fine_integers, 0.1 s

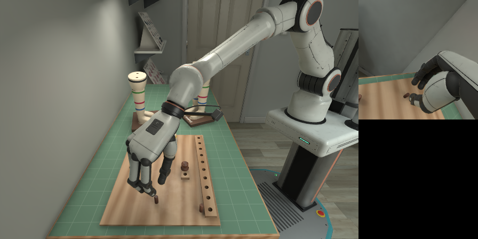R 831 121 89, 6 3 -100, 91 42 7, 21, tips 22 45 176, 33 88 178, 9 88 178, -14 57 94, -30 55 84. Base. Camera 910 464 492, -34 -79 -50, -92 39 1
83140,12082,8877,16730,26129,961,2145,2165,4500,17623,3346,8787,17807,881,8763,17783,-1372,5675,9372,-3035,5515,8419,0,0,0

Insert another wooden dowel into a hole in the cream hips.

83127,12078,8623,16732,26129,963,2118,2159,4453,17624,3344,8795,17806,879,8762,17787,-1348,5690,9355,-3020,5523,8399,1,14,0
